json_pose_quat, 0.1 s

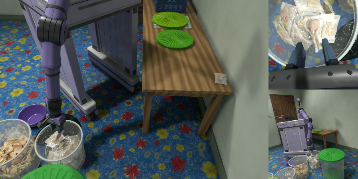R 466 -525 316, 14 -25 -96, -88 -48 -1, 41. Camera 1243 -627 1275, -52 49 -70, 68 73 1
{"arm": {"position": [0.466, -0.525, 0.316], "rotation": [0.071, 0.850, -0.507, 0.127], "gripper": 0.041}}

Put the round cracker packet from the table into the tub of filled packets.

{"arm": {"gripper": 0.044}}
